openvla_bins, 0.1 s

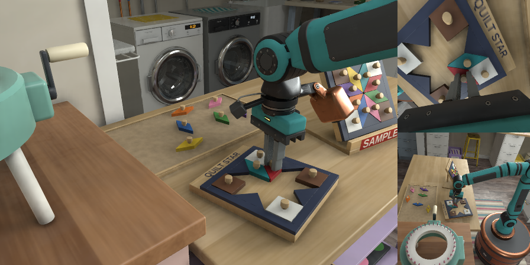R 157 62 685, 3 89 46, -47 -40 79, 14. Base. Camera 418, -3 -89 -46

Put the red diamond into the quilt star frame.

128 128 128 128 128 128 66 128 128 128
